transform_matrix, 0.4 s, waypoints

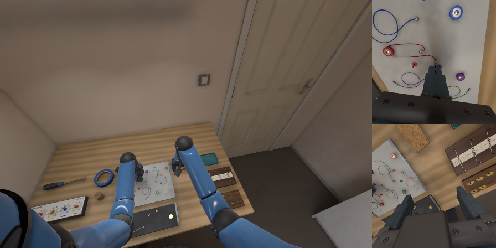R 491 68 200, 0 0 -100, 0 -100 0, 94. L 479 344 41, 0 -7 -100, 100 -2 0, 2. Base. Camera 111 11 927, 70 9 -70, 13 -99 0
right matrix: 1.000 0.000 -0.001 0.491 0.000 -1.000 -0.001 0.068 -0.001 0.001 -1.000 0.200; gripper: 0.094
left matrix: 0.016 1.000 -0.001 0.479 0.998 -0.016 -0.067 0.344 -0.067 0.000 -0.998 0.041; gripper: 0.002
base: 0.000 0.000 0.000

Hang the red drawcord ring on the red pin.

right matrix: 1.000 0.000 0.000 0.491 0.000 -1.000 0.000 0.067 0.000 0.000 -1.000 0.200
left matrix: 0.016 1.000 -0.004 0.439 0.997 -0.017 -0.069 0.321 -0.069 -0.003 -0.998 0.044; gripper: 0.000
